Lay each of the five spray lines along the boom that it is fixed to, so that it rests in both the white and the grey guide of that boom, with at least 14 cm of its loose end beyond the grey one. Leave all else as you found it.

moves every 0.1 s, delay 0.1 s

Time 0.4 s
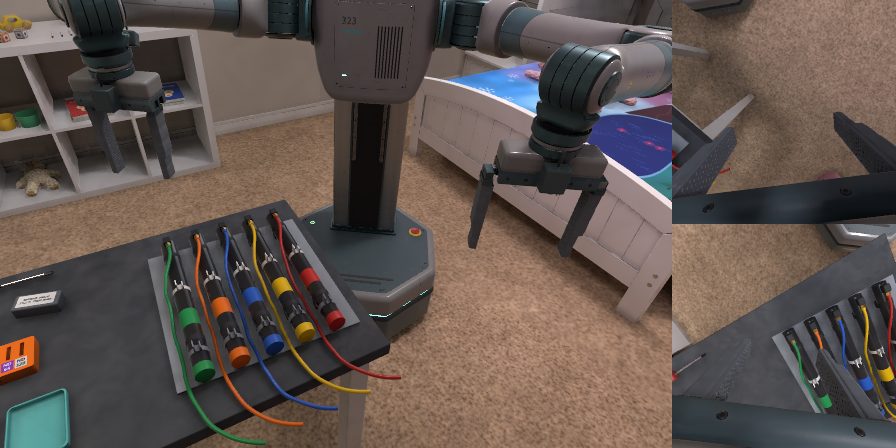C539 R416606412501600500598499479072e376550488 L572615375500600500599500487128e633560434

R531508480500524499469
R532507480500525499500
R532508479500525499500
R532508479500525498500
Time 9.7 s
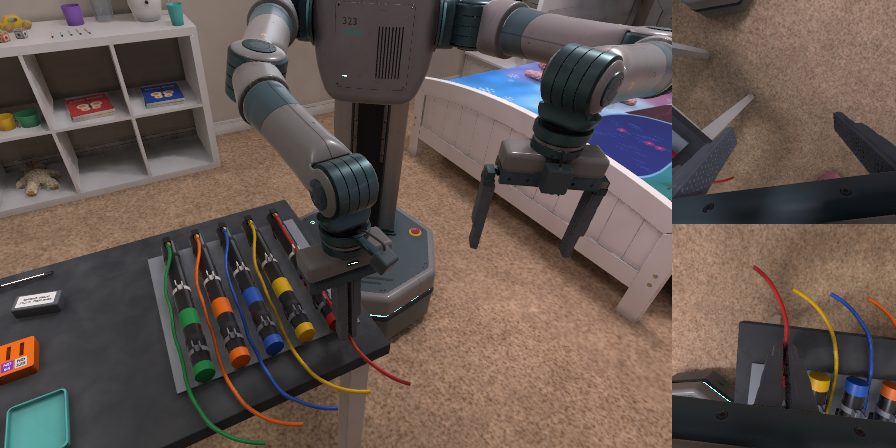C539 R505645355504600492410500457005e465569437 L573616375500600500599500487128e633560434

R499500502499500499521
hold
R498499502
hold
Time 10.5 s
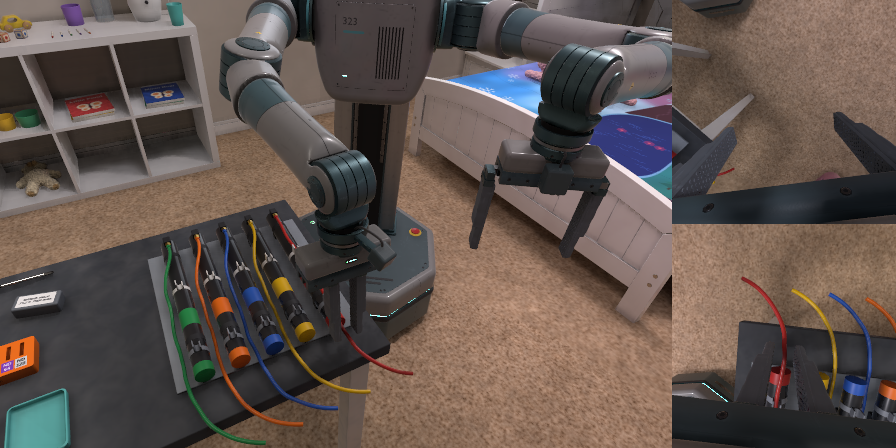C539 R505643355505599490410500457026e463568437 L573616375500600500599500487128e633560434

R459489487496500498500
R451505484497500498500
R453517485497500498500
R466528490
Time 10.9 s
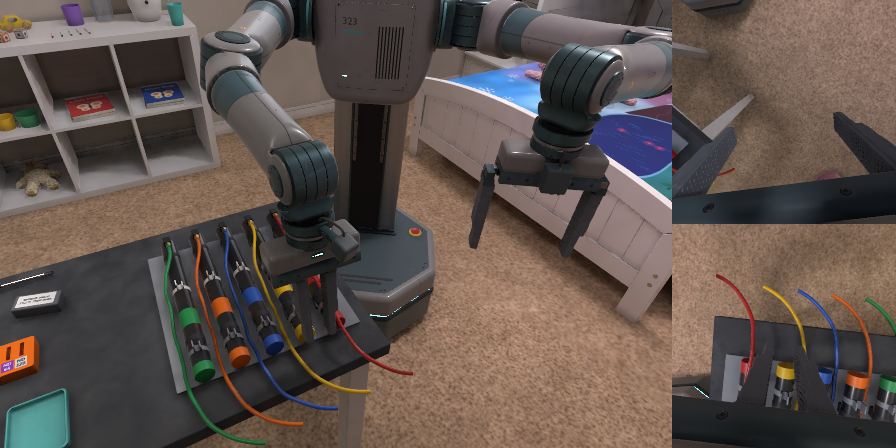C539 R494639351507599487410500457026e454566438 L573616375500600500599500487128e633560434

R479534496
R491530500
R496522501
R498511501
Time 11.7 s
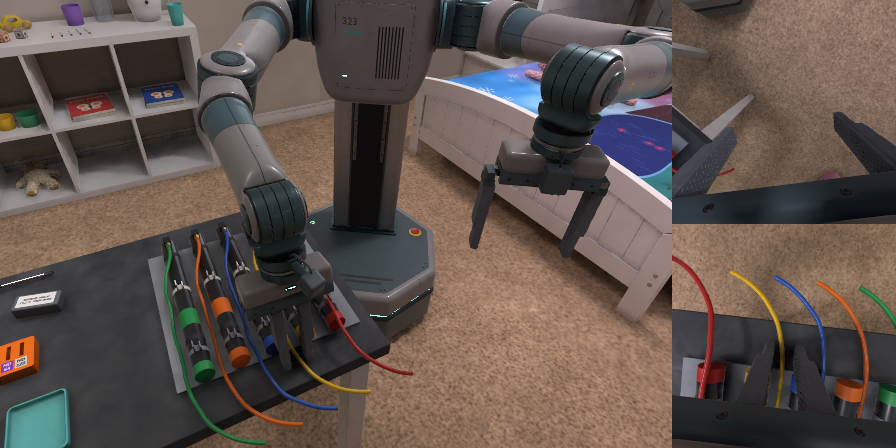C539 R486652348508599485410501457026e452574438 L573616375500600500599500487128e633560434

hold
R500499502500500500474
hold
hold
hold
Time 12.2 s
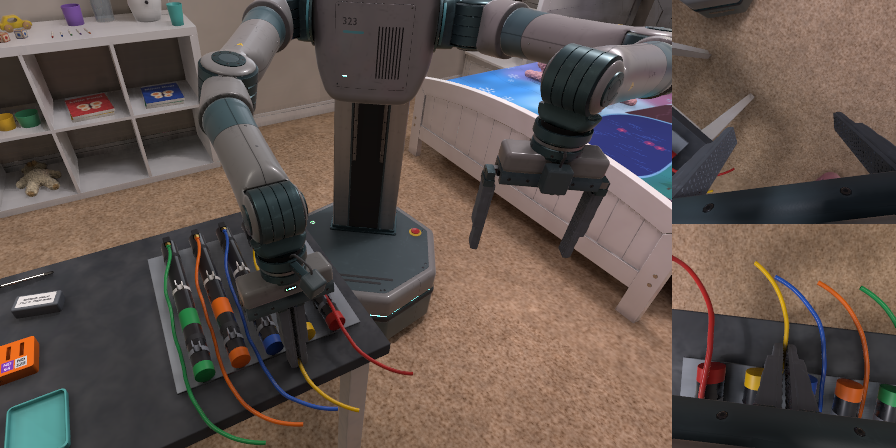C539 R486653348508599485410501457005e452574438 L573616375500600500599500487128e633560434

R499492502
R500479502
R501464502
R501453502
R503448503
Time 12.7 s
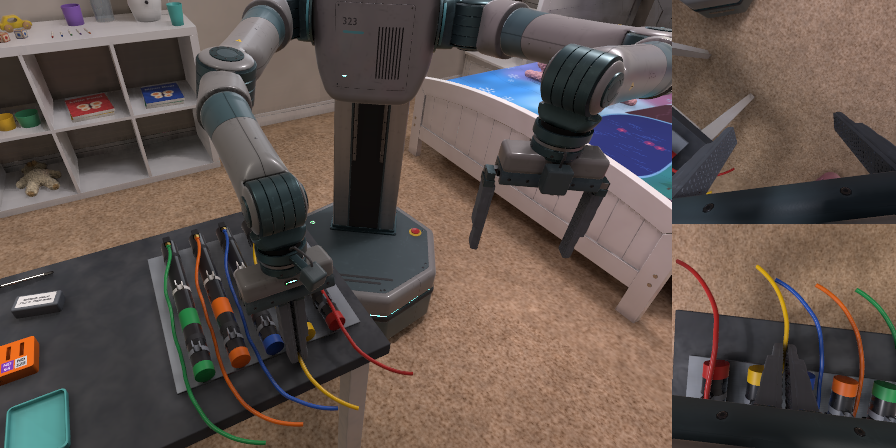C539 R486648348508599485410500457005e451571438 L573616375500600500599500487128e633560434

R507450505
R512457507
R516468509
R515479509e508486500
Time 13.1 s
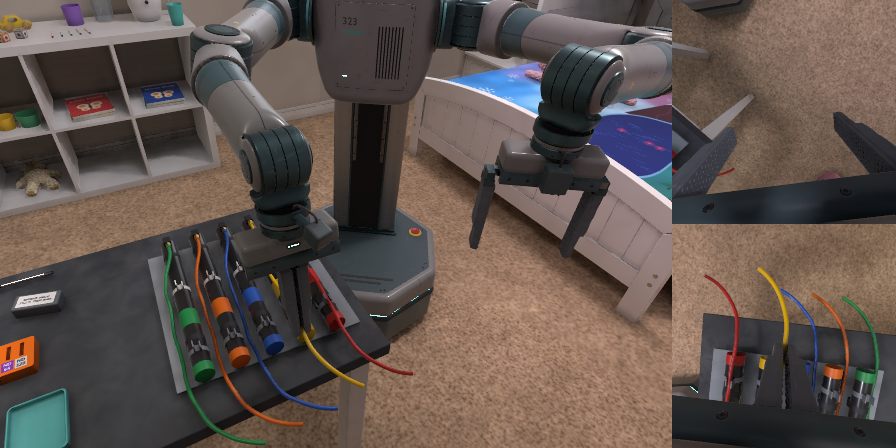C539 R488632349508599485410500457005e451562439 L573616375500600500599500487128e633560434

hold
hold
hold
hold
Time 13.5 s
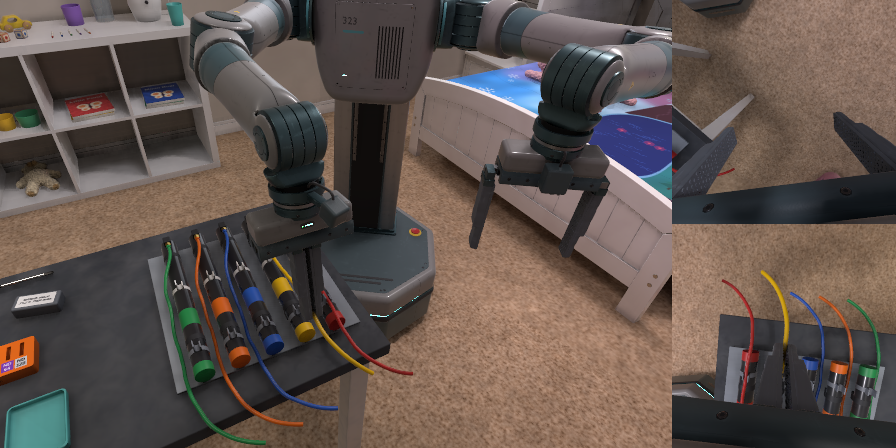C539 R492627351508599485410500457005e451558439 L573616375500600500599500487128e633560434

hold
R501509498
R502520496
R503528495
R502530496
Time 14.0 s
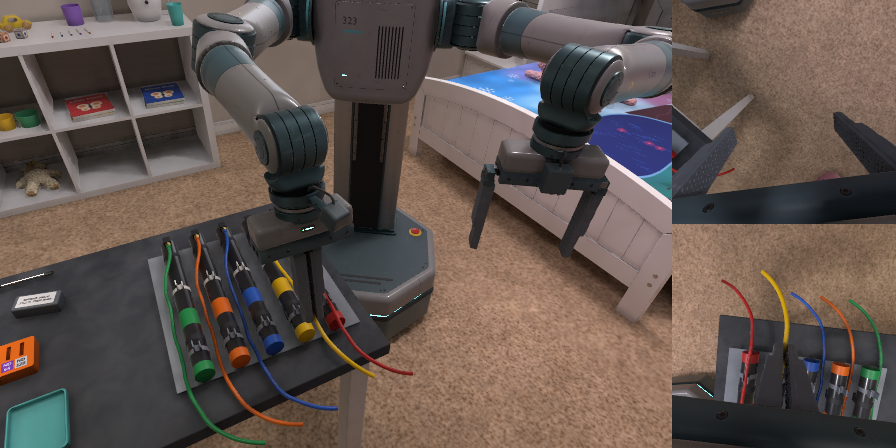C539 R492628351508599486410501457005e453560439 L573616375500600500599500487128e633560434

R501528497
R501525498
R501523499
R501521500
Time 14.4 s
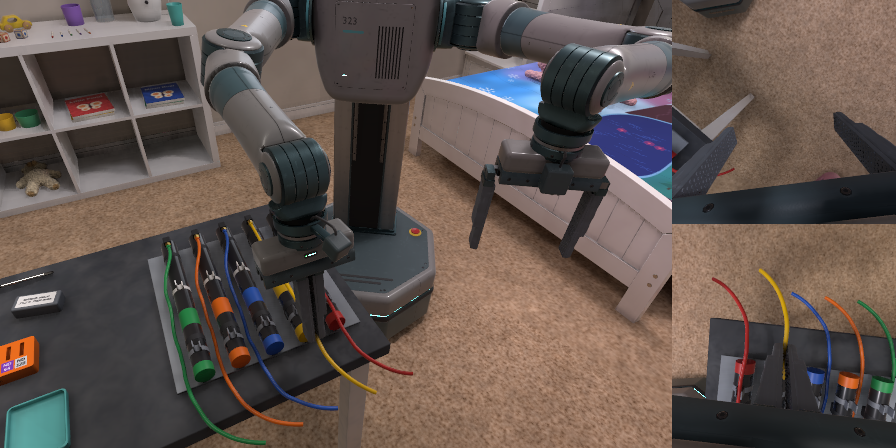C539 R493639349508599486410501457005e455565438 L573616375500600500599500487128e633560434

R501515500
hold
hold
hold
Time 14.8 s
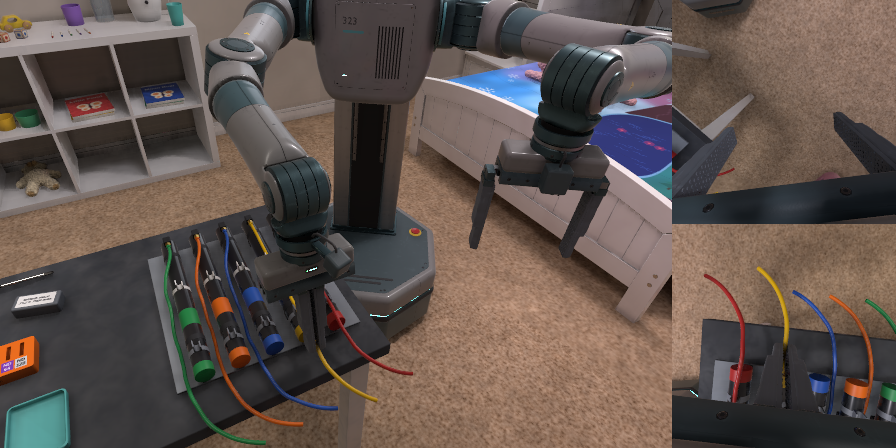C539 R493644349508599486410501457005e456569438 L573616375500600500599500487128e633560434

hold
R500500502
R499500503499500500521
hold
hold
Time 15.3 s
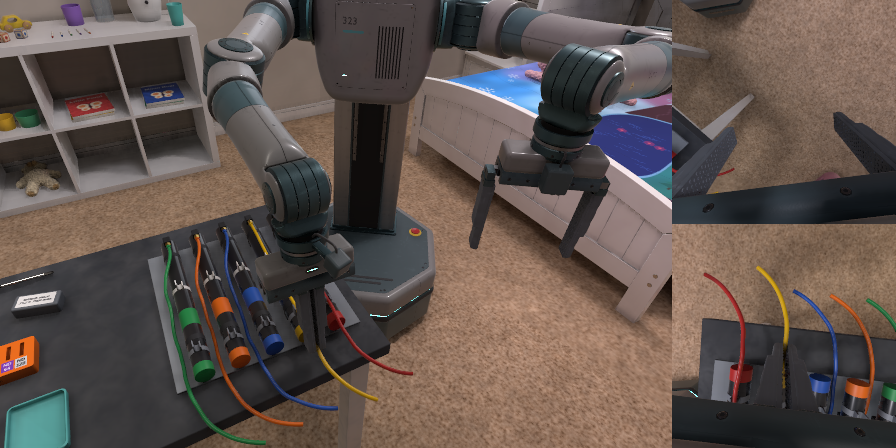C539 R493645349507599485410500457005e455569438 L573616375500600500599500487128e633560434

hold
hold
hold
R498497502499500499500
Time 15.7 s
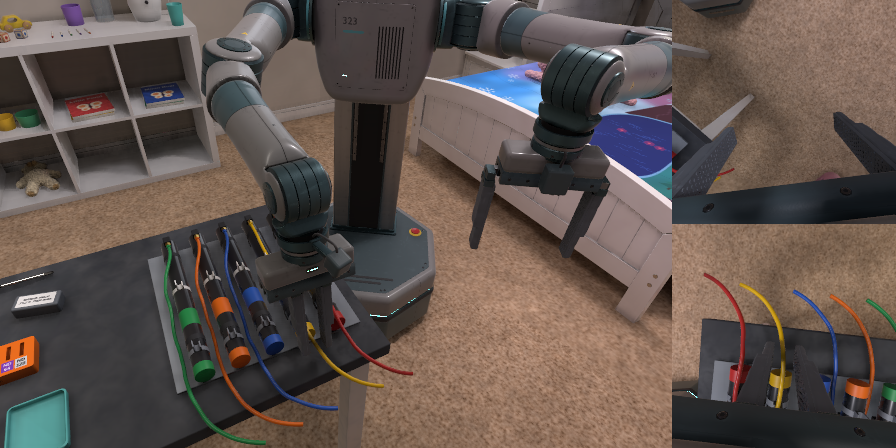C539 R493645349507599485410500457026e455569438 L573616375500600500599500487128e633560434

R496486500498500499500
R491475498496500498500
R476477491495500497500
R461489486494500497500
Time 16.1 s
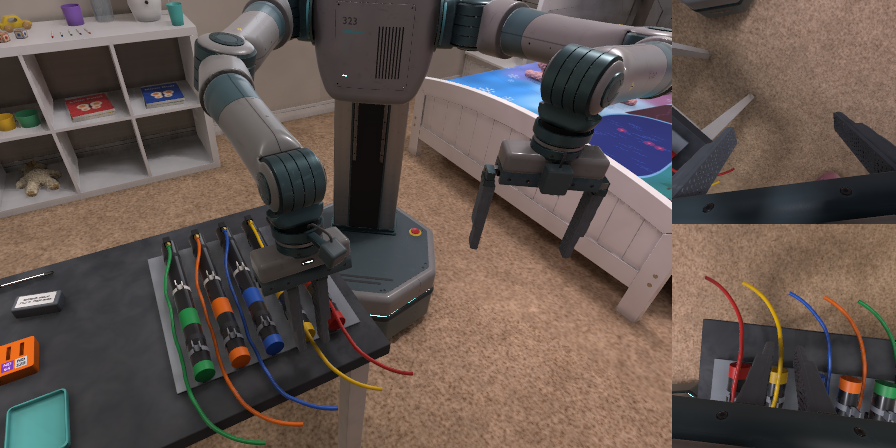C539 R492641349508598483410500457026e452567438 L573616375500600500599500487128e633560434

R452505482494500497500
R454518484495500497500
R467529489
R481534496
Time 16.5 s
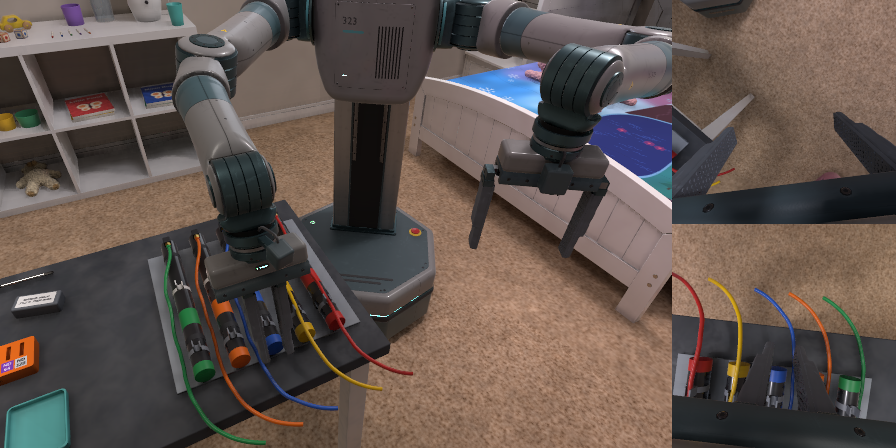C539 R479641343512597477410501457026e443568440 L573616375500600500599500487128e633560434

R492530500
R497522502
R499511502
hold
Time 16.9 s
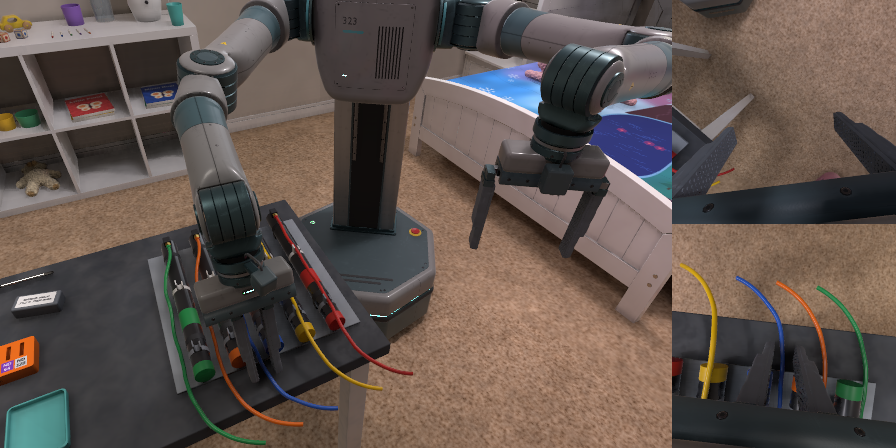C539 R474652342513596476410501457026e443574440 L573616375500600500599500487128e633560434

hold
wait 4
R501499502
hold
hold
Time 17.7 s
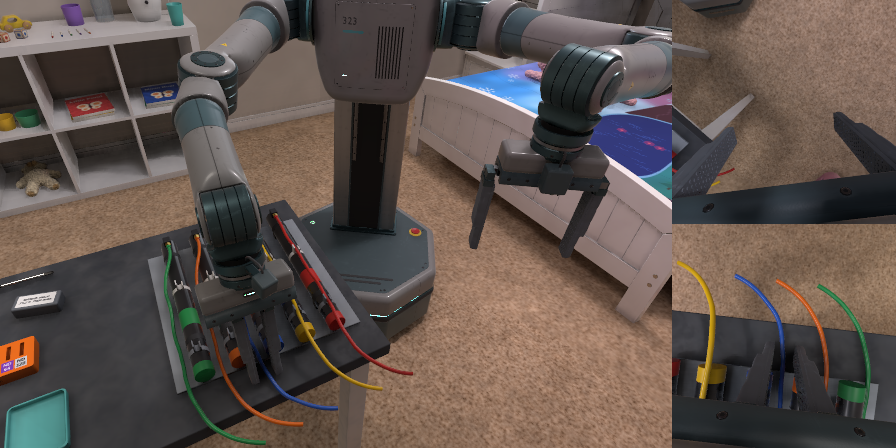C539 R474652342512596476410501457026e443575440 L573616375500600500599500487128e633560434

R500499502500500500474
hold
hold
hold
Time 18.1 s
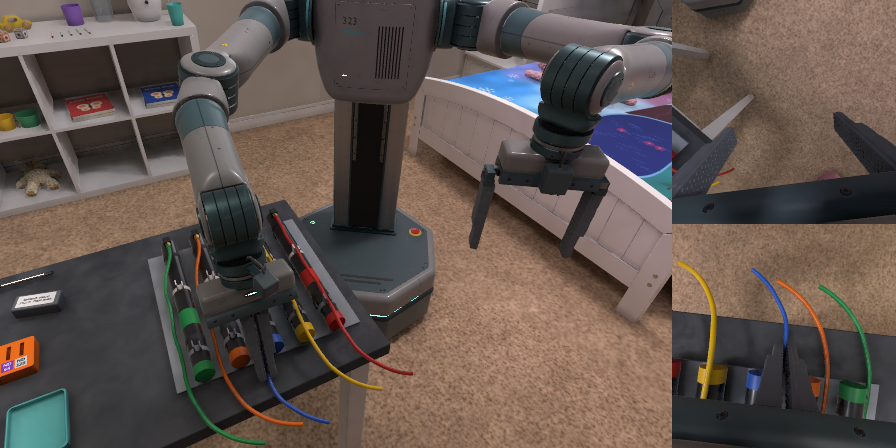C539 R474652342512596476410501457005e443575440 L573616375500600500599500487128e633560434

R500492502
R500480502
R501465501
R501454502
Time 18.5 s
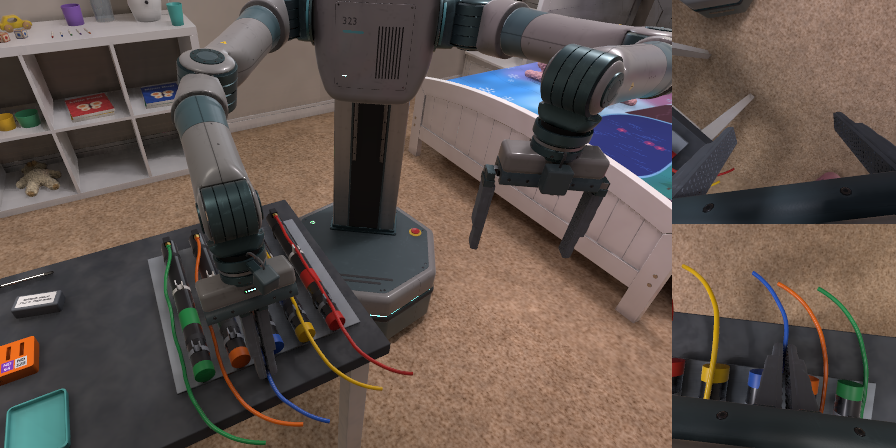C539 R474649342512596476410501457005e443574440 L573616375500600500599500487128e633560434

R503449503
R506449505
R511456506
R514467508
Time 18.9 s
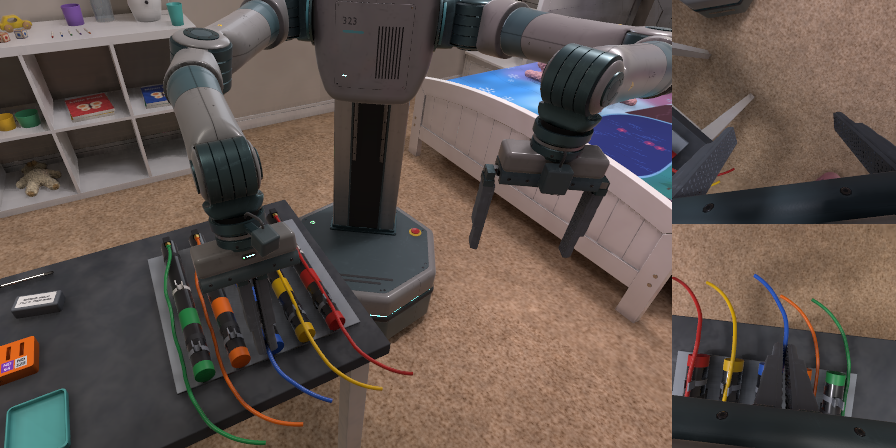C539 R476634342512596476410501457005e442565440 L573616375500600500599500487128e633560434

R514479508
R510488506
hold
hold
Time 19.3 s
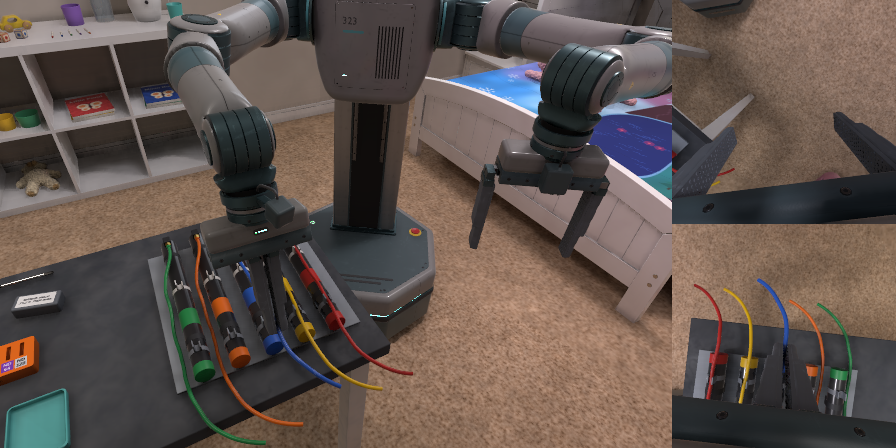C539 R480627344512596476410500457005e441560440 L573616375500600500599500487128e633560434

hold
R500499500
R500501500
R501510498
R502520496
R503527495
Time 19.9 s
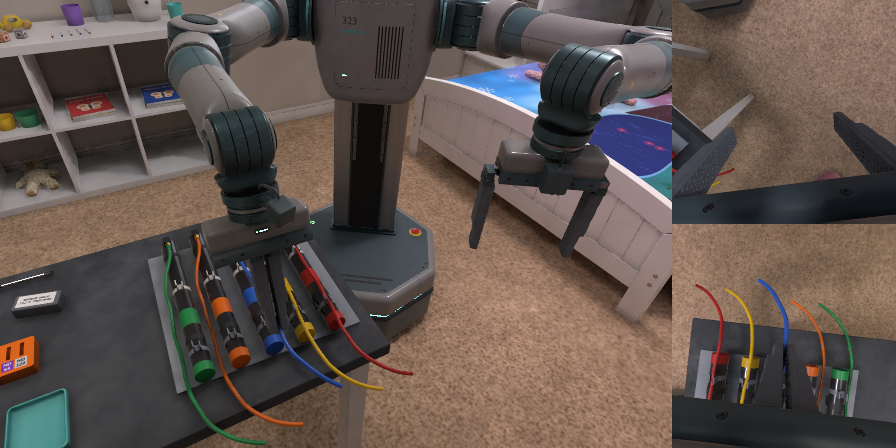C539 R480627344512596476410501457005e442560440 L573616375500600500599500487128e633560434

R503529495
R502527497
R501525498
R501523499
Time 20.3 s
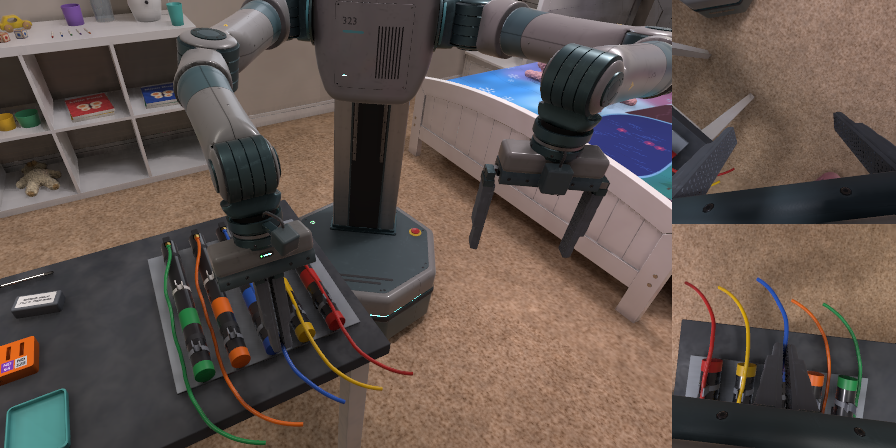C539 R481636343512597477410501457005e445566439 L573616375500600500599500487128e633560434

R501522500
R501516500
hold
hold
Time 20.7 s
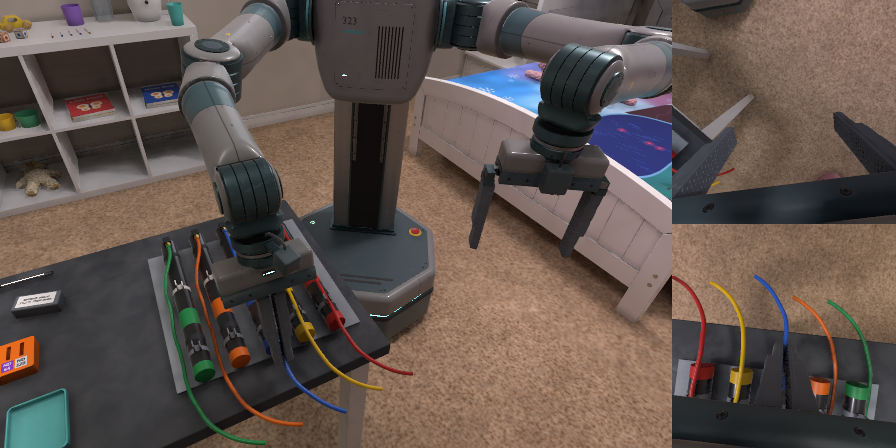C539 R481644342512596477410501457005e446570439 L573616375500600500599500487128e633560434

hold
hold
R500500501
R500500503499500500521
hold
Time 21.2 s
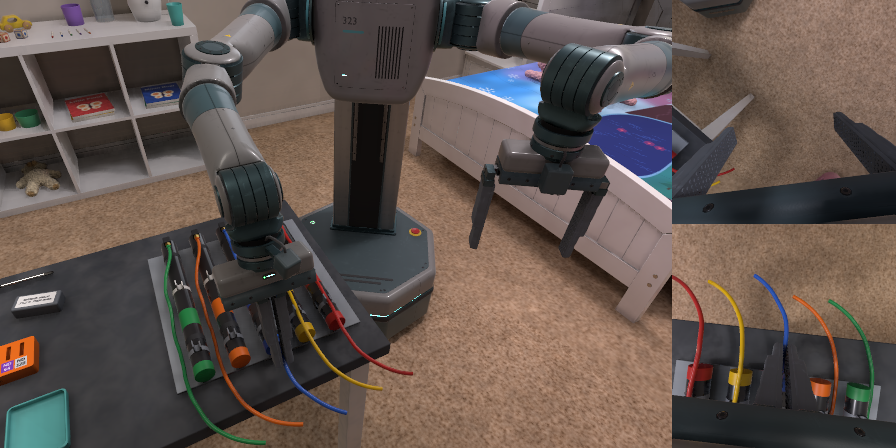C539 R481644342512596476410501457006e446570439 L573616375500600500599500487128e633560434

hold
hold
R498497502499500499500
R496486500498500499500
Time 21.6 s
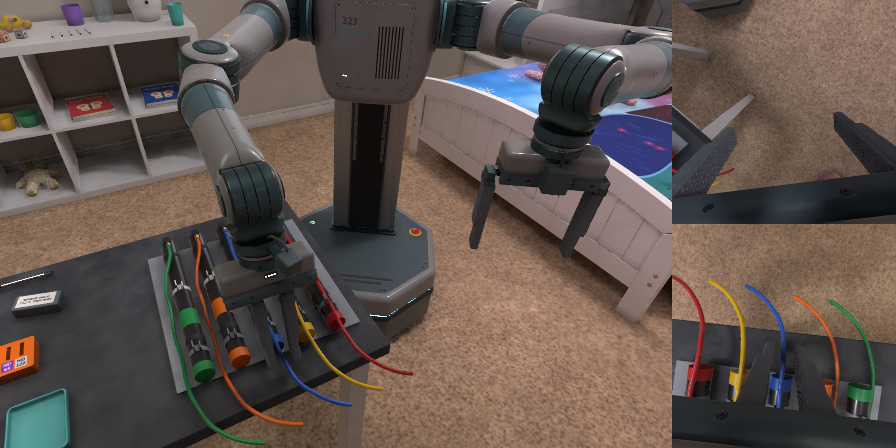C539 R481644343512596476410500457026e444570439 L573616375500600500599500487128e633560434

R491475497496500498500
R476477490494500497500
R461488484493500496500
R452506481493500496500
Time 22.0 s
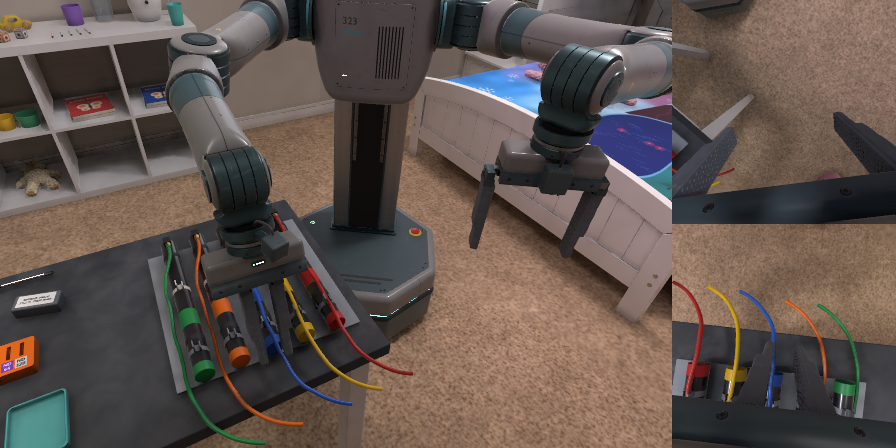C539 R477638340514595471410500457026e440567440 L573616375500600500599500487128e633560434

R455519482494500497500
R467529488
R482534495
R492530500
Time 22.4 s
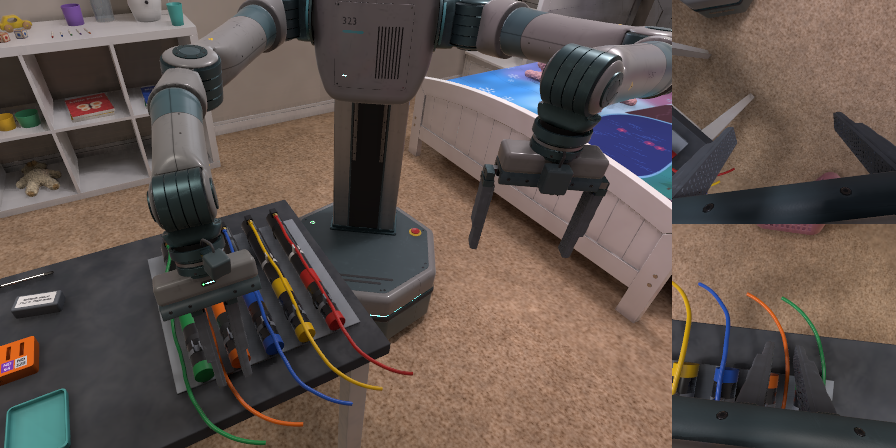C539 R463645335517593466410501457026e436573441 L573616375500600500599500487128e633560434

R497522502499500500500
R498512502
hold
hold
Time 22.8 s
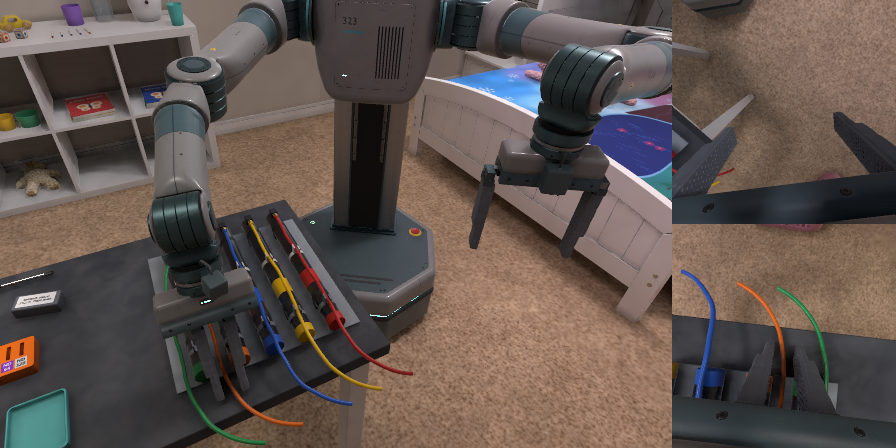C539 R462652334517592466410501457026e437578442 L573616375500600500599500487128e633560434

hold
hold
R499501502500500500474
hold
hold
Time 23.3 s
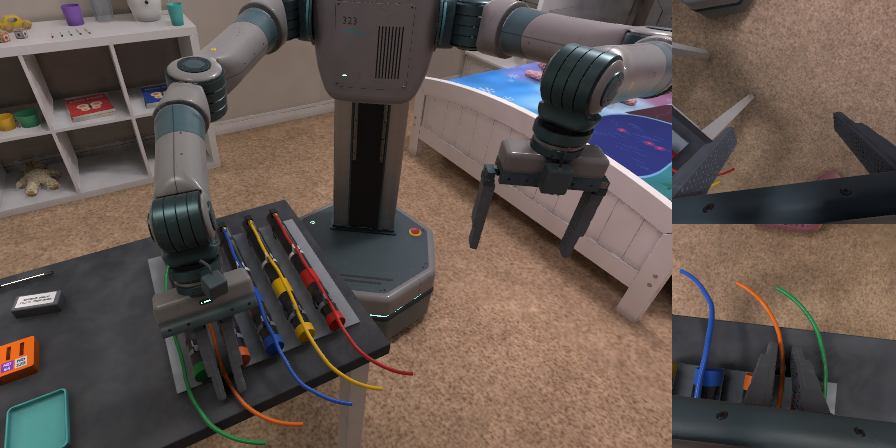C539 R462652334517592465410500457018e437578442 L573616375500600500599500487128e633560434

hold
R503499503 L500499501
R503488503
R504475502
R502458502
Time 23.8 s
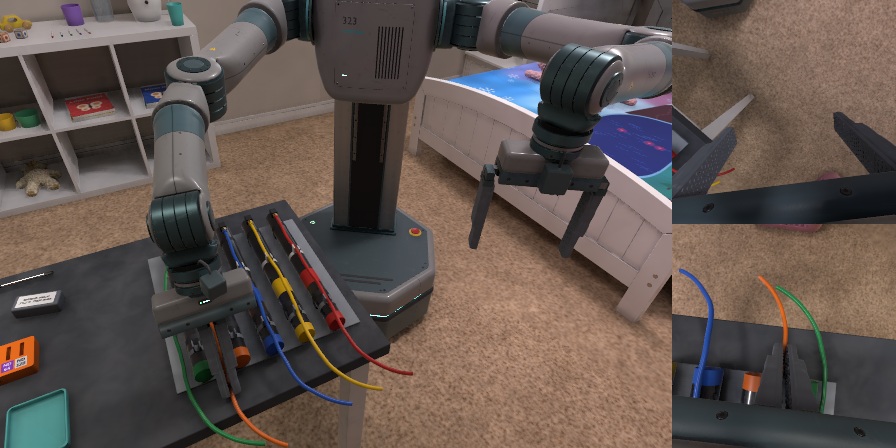C539 R462652334517592466410501456005e437578442 L573616375500600500599500487128e633560434

R503449503
R506447504
R509451505 L500499501
R513461507
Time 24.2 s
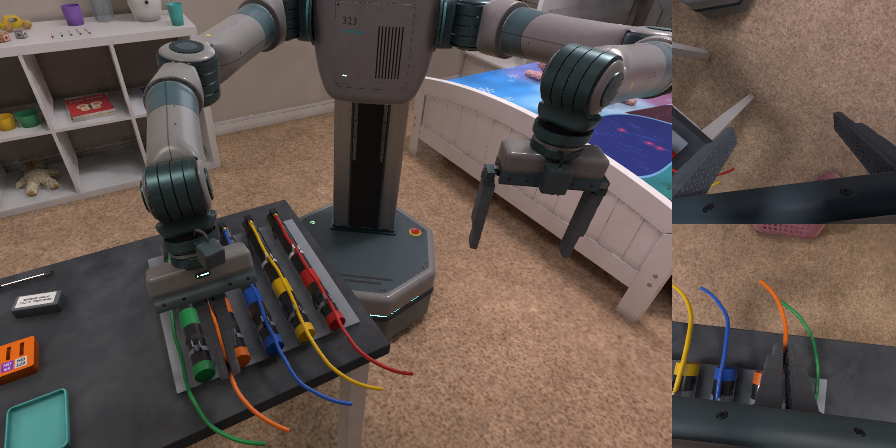C539 R463637334517592465410500457005e435570442 L573616375500600500599500487128e633560434

R515472509
R512483508
hold
L499499501
